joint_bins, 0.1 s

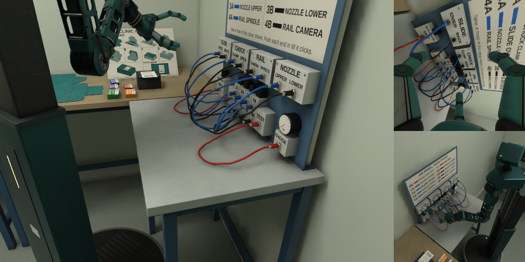R joints -24 -1 135 -26 -92 90, 469 -26 304, 61 -73 -32, -39 -62 68, 128, tips 0 -72 153, 62 36 152, -63 36 153. Torso joints 828. Base. Camera -360 -697 444, 73 50 -46, 57 -82 2

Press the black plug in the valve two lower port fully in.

136 126 124 135 140 123 190 128 129 128 125 126 128 131 127 128 128 128 128 128
